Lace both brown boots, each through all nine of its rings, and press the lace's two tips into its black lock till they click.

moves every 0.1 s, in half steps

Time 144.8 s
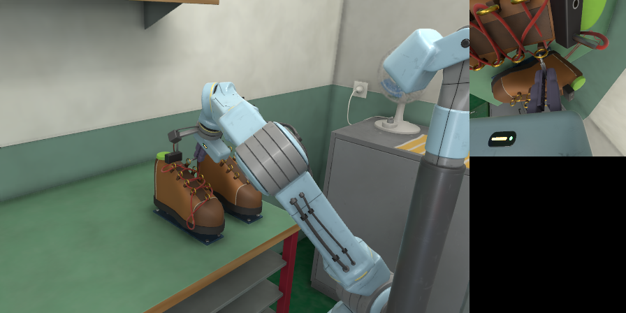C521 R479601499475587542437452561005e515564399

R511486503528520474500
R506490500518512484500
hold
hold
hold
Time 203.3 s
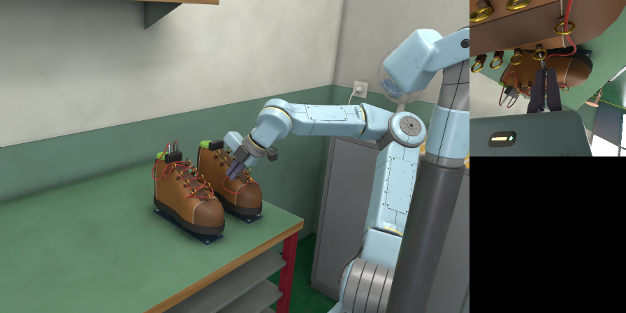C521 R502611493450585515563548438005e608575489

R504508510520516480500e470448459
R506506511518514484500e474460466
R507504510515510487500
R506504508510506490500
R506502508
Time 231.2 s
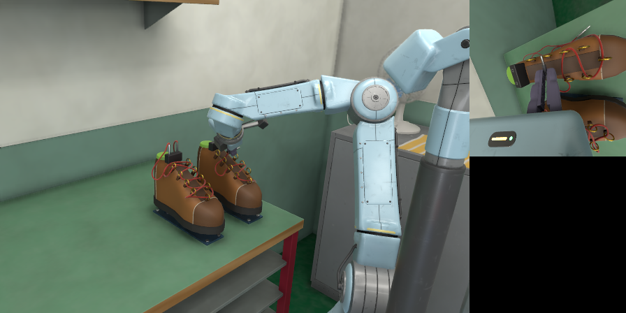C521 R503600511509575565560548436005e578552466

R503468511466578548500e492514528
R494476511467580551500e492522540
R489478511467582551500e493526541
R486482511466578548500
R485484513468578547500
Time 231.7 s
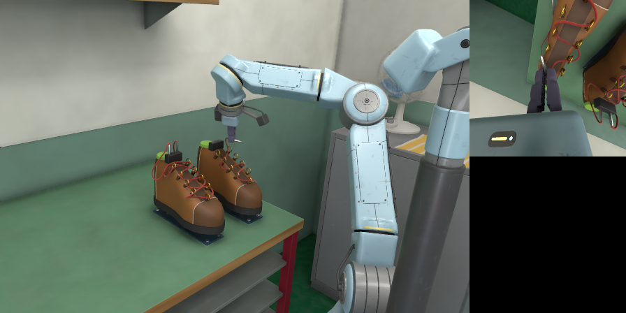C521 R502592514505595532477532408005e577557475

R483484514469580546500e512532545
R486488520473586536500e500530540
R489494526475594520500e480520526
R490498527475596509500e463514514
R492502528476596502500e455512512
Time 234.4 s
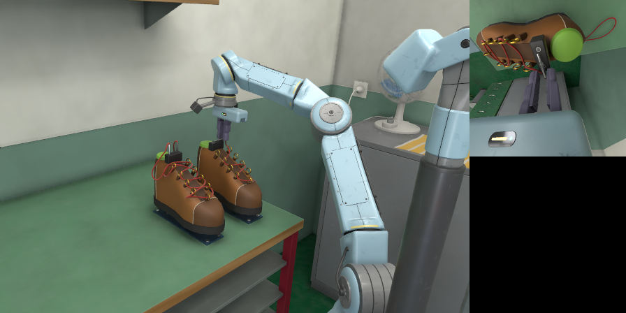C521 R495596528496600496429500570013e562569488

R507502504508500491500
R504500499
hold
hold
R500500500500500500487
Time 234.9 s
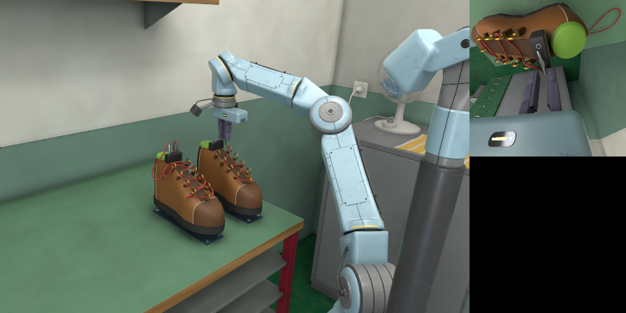C521 R496596528500600500429500570013e562568487

hold
hold
hold
hold
hold
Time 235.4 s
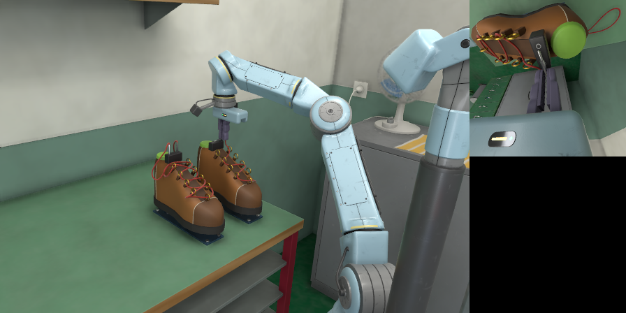C521 R496596528500600500429500570005e562568487

hold
hold
R504484510504500499500
R510466521513500496500
R515446542525502500500
R519432558537504505500
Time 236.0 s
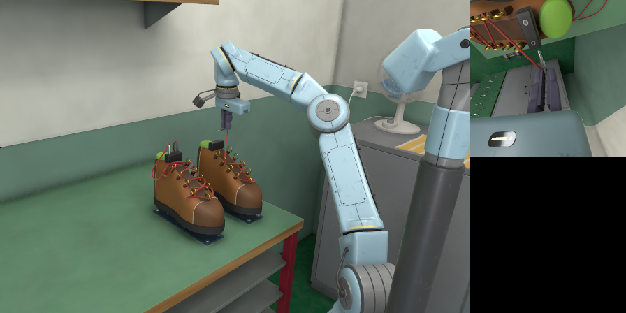C521 R498587535501599514430491571005e560566484

R530444555541506512500
R543468539540506517500
R554492519533504515500
R557514502526502511500e600466458
R556528491524502510500e589460441
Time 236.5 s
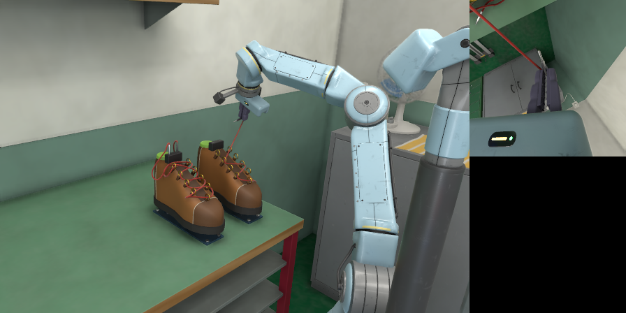C521 R512584542491589545436461566005e580558477

R542536477521502507500e573468443
R524546464518502504500
R494552449511502500500
R470550445506502497500
R466538458503502497500
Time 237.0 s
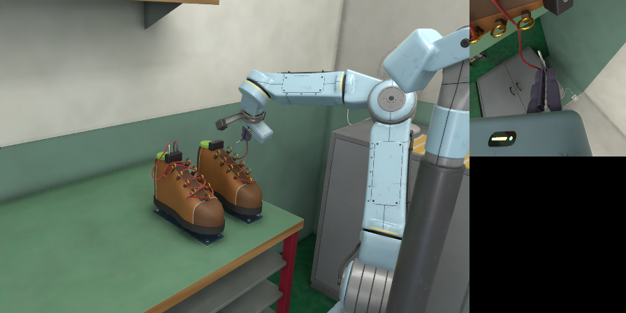C521 R512596530491582556438452561005e590552466

R476524476
R489512492
R497504497500500500500
hold
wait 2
R499500499
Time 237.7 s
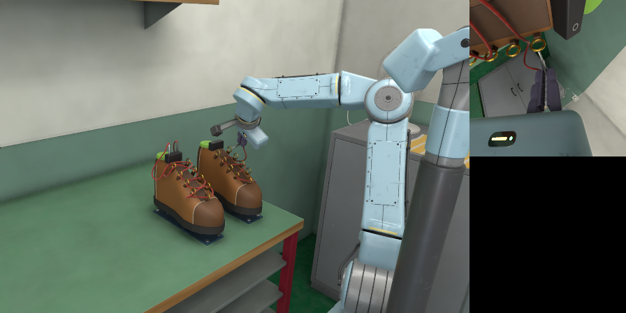C521 R510598528492582556438451561005e588552465

R494502497497498503500
R490504496493494507500
R491508497485490513500
R490510499479486519500
R490510499480484520500
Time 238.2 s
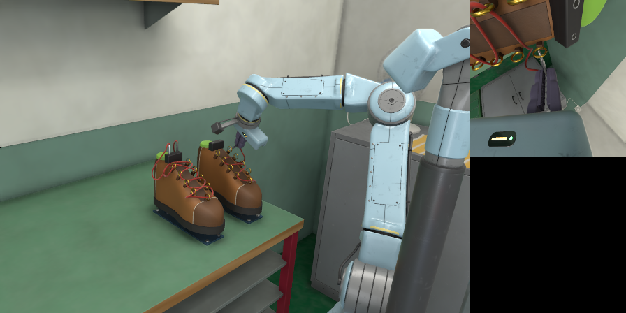C521 R507600527480586547438452562005e592555471

R490508496483486517500
R490506493486490514500
R490504493490492510500
R490502493494494506500
R491500494
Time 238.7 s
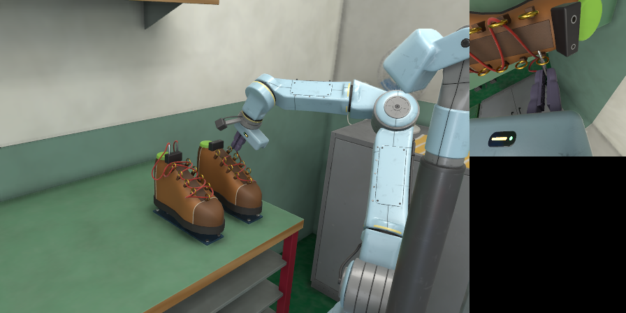C521 R505601526466588534438452561005e597561478

R494502494
R494502494
R496500496
hold
R500500500
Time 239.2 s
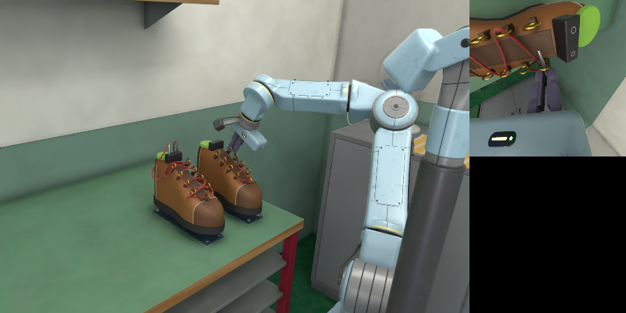C521 R503602525466588534438452561005e596561478

hold
R500500500500500500510
R500500500500500500506
hold
hold
R500500500500500500509
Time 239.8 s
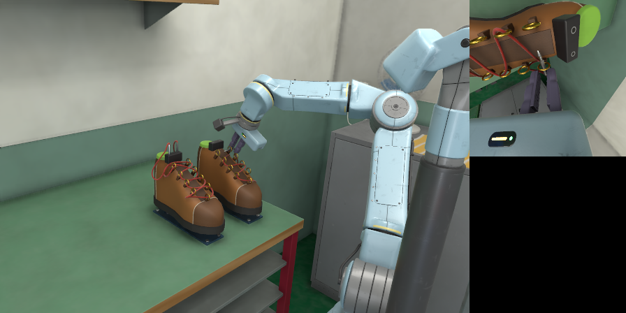C521 R503602525466588534438452561012e596561478

R503488497e503502500
R504474490500500500509
R493476479504504496500
R471490466508508491500
R466514475510508490500
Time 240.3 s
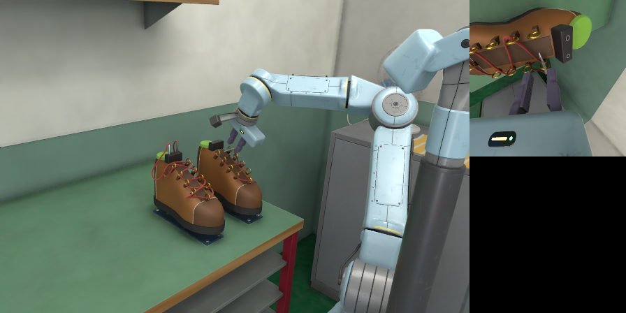C521 R501598520469587538438452562024e593557474

R477534500508506491500
R490530510
R497514503500500500500
R504502499
R501500499499498501500
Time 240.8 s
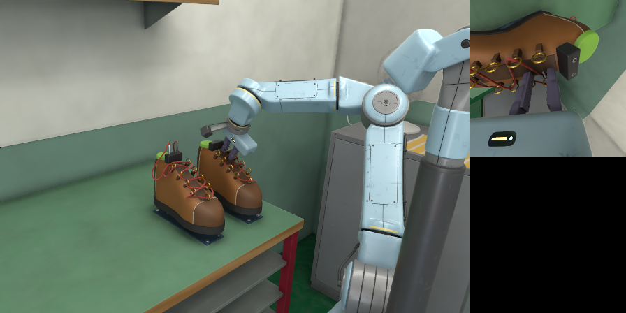C521 R498603520473587541438452562024e589557473

hold
R500500500500500500476
hold
hold
hold
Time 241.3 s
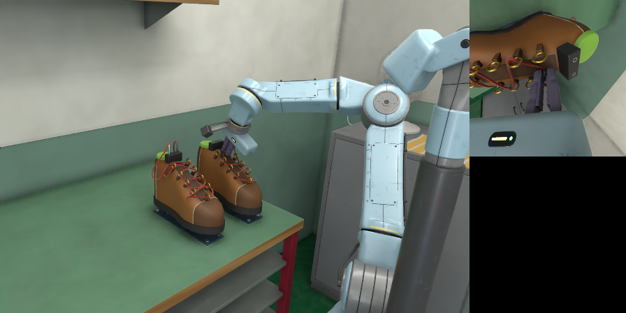C521 R498603520473587541438452562005e589557474

hold
hold
hold
hold
hold
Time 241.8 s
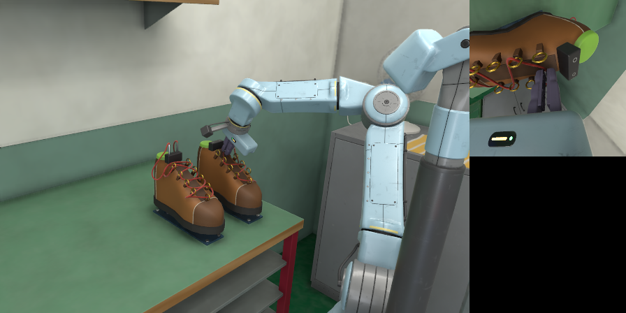C521 R498603520473587541438452562004e589557474

R496498496493496507500
R491496489486490514500
R490494485476482521500e537540548
R489490480471478527500e546556562
R493486482471478530500
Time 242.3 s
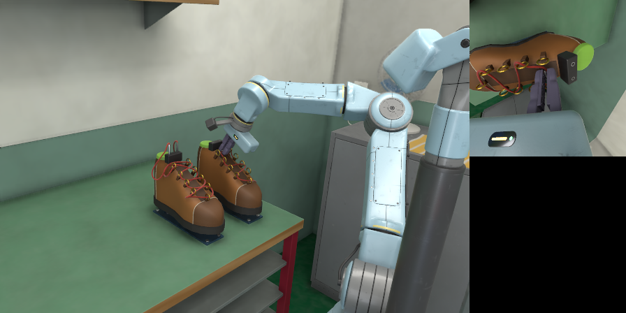C521 R496601517456587522438452562005e596565483

R493480479475480526500
R496474484485488516500
R501472493494496500500
R504476510496502476500
R503480525494506455500
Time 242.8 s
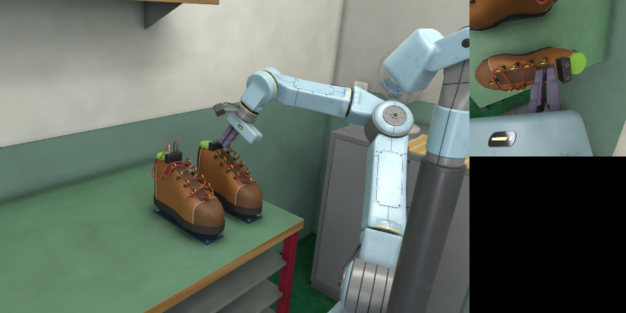C521 R496595515450586506435458563005e596568487

R500482531492508448500
R496484533492508451500e383482488
R488490535494508458500e385506505
R483494537495506462500e387520509
R482506521497506469500e412524512
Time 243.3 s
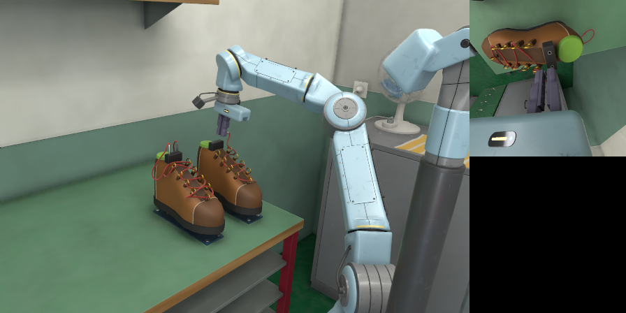C521 R494591524490599501428492569005e566565485

R483524506498504479500e446520512
R490526499500502489500
R494520494
R497510494
hold
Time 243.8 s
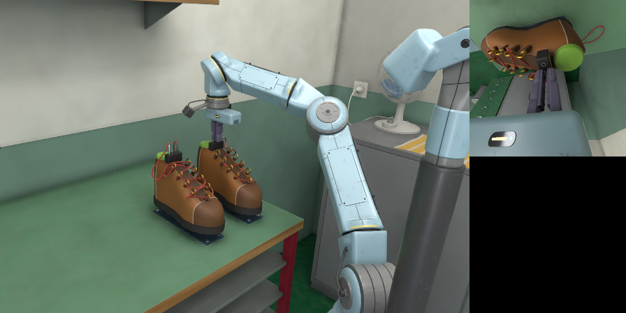C521 R491596524500600500429500570005e559568487

hold
hold
hold
R500500500500500500510
R500500500500500500507
hold
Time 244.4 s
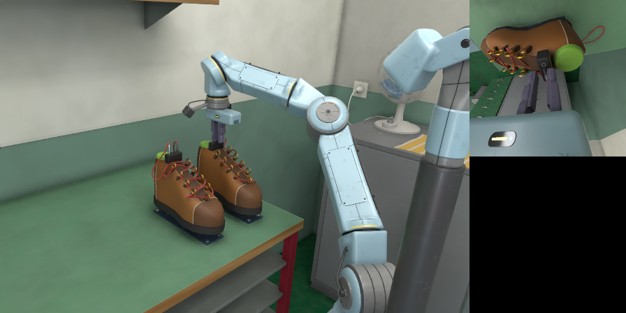C521 R491596524500600500429500570013e560568487

hold
R501500501496500504500
R507500510486500514500
R513500518476500524500
R514500523466500534500
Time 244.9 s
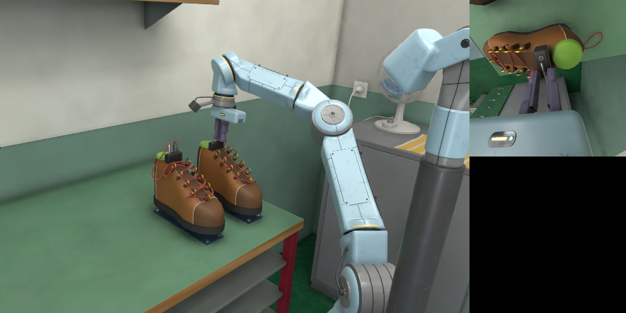C521 R493596526487598487429500570013e563571490

R513498518455500543500
R510500515447500551500
R504500507438500560500
R503500503434500564500
R500498500435500563500
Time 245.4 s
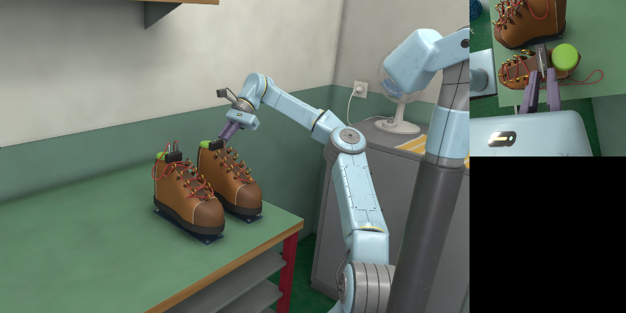C521 R495596529442558442429500571013e580593508

R499498499444500554500
R497498497458500540500
R499498499478500520500
R499500499
hold
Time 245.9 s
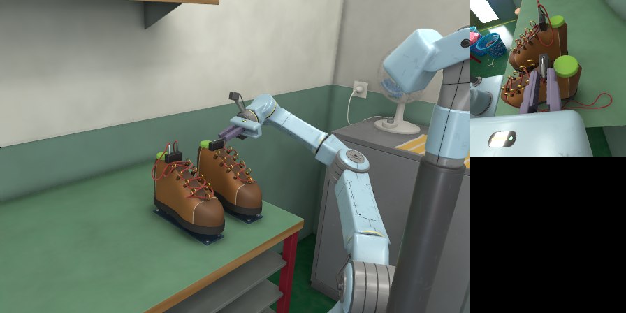C521 R495595529432527432429500571013e587612515

hold
hold
hold
hold
R503502494
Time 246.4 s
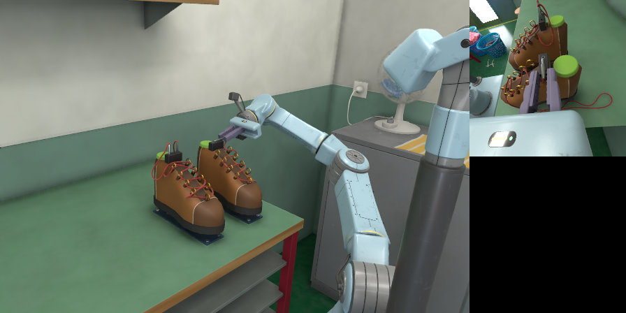C521 R495596529432527432429500571013e587612515

R504504493501498501487e513496496
R504502496e510496496
Re501496499
hold
hold
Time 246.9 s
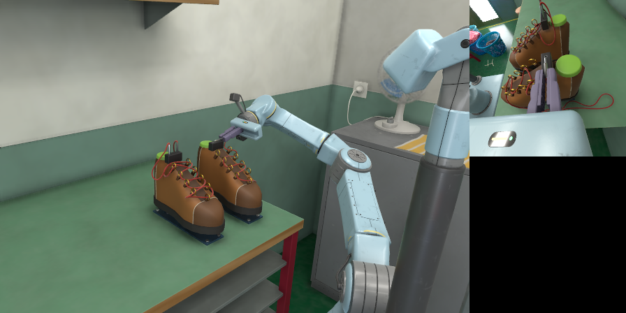C521 R495596528432527431429499570004e589611515

hold
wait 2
R501492501501500501500
R504482501510496501500
R504474496533484504500
R501472490555474507500
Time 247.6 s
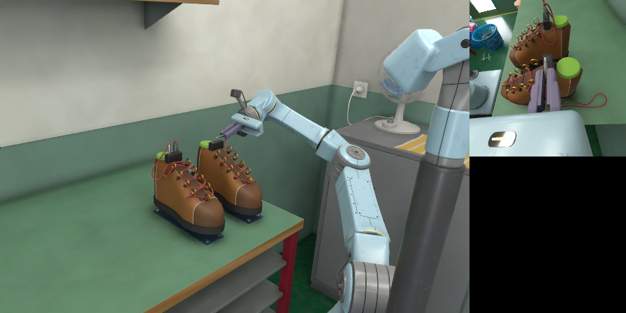C521 R496593528435533431425490566004e586606514

R498472487572468509500
R498474487582462511500
R497474486586460509500
R494470486586462509500
R489458483582464508500
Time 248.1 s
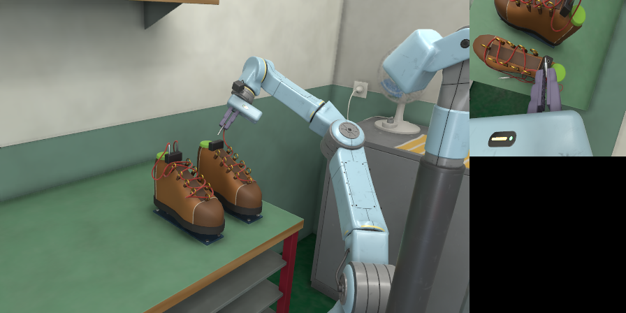C521 R496586524450571450414453520004e576585503

R480446480575468506500
R467428471569474504500
R460410464568478502500
R454400458565480502500
R454400461561482501500
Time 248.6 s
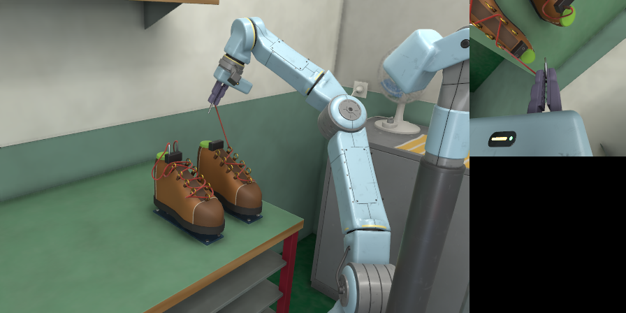C521 R486564516456590499419459459004e567565485

R454408464558484501500
R456416462557482500500
R470464473542484494500
R482520487525486488500
R496570501508488483500e521512527
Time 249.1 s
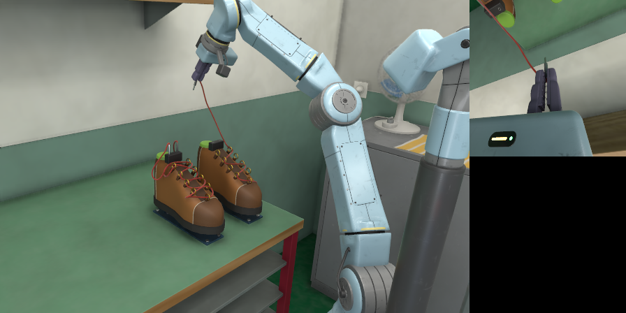C521 R477551508458585530426487434004e560556471

R504604504498490476500e524522541
R511614511494492475500
R519604515493494476500
R530580529490496479500
R537556542490498485500
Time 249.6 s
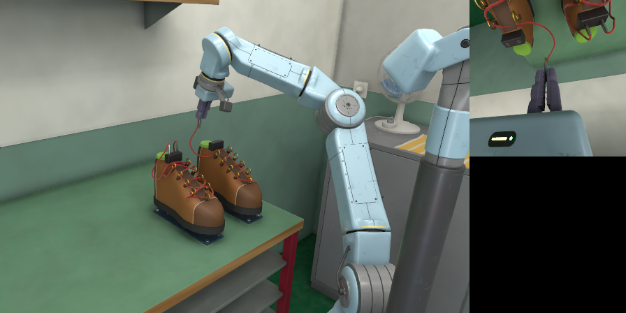C521 R480576511474593525429499429004e566562481

R539540541491500489500
R533532535493500493500
R521524524496500496500
R513518513
hold
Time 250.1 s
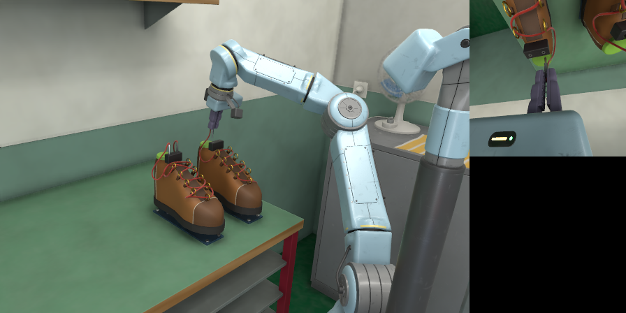C521 R488586520481596518430499429004e570565485

R501502501
hold
hold
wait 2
R500502500
R500508500
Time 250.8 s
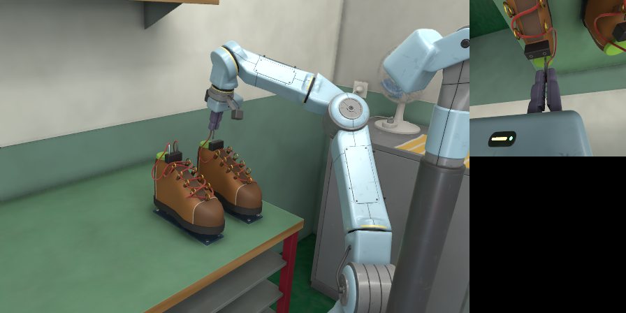C521 R489587520481596518430500429004e570565485

R501512501
R501512501
R500510500
R500510500
R500510500e506508508
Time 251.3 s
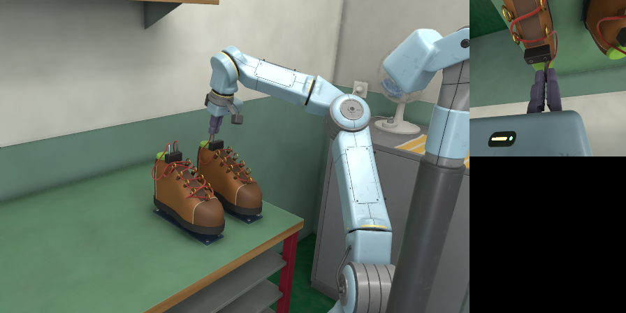C521 R489590520481596519430500429005e571566487

R501512499e506508511
R500514500500500500500
R500514500
R500516500
hold
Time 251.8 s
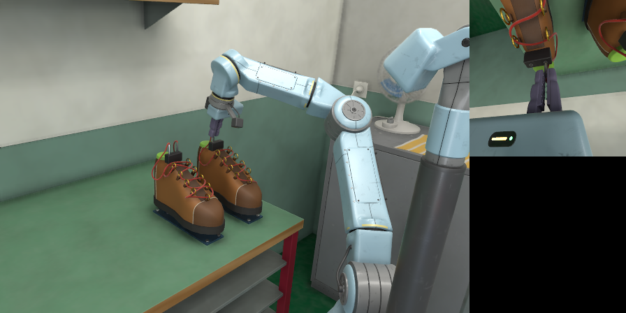C521 R489592520480596520430500429005e573568488

R500512500
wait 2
R500514500
R499516501
R499516501
R497518503
